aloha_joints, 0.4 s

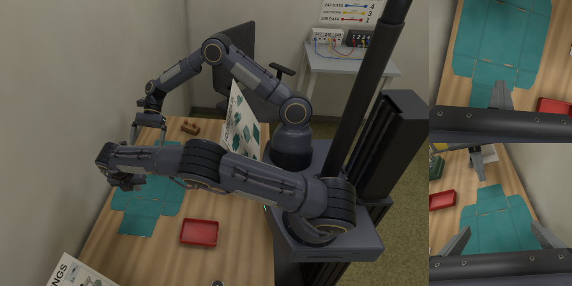R joints 12 55 -11 67 44 67 64, 612 -209 157, 16 75 -65, 97 -26 -6, 110. L joints -11 69 8 50 -10 66 111, 612 -15 135, -9 -30 -95, -99 -1 10, 0. Torso joints 580. Base. Camera 349 606 904, 0 -74 -67, -100 1 0
[-0.194, 1.212, 0.142, 0.879, -0.169, 1.159, 1.941, 0.00, 0.217, 0.959, -0.200, 1.166, 0.767, 1.164, 1.123, 1.00, 0.580, 0.000, 0.000, 0.000]

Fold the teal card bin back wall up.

[-0.380, 1.330, 0.075, 0.837, -0.260, 1.072, 1.984, 0.00, 0.260, 1.080, -0.199, 1.098, 0.754, 1.138, 1.066, 1.00, 0.580, 0.000, 0.000, 0.000]
